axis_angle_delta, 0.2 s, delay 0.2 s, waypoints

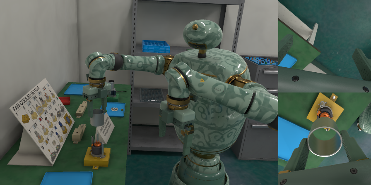R 583 -90 235, 0 -1 -100, -97 -25 0, 58. L 480 287 269, 0 0 -100, 0 100 0, 110. Base. Camera 946 815 672, -50 -80 -33, -86 51 5

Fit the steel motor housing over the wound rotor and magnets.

right position: -0.1 0.0 -1.8; gripper: 5.2
left position: 0.0 0.0 0.0
base: 0.0 0.0 0.0
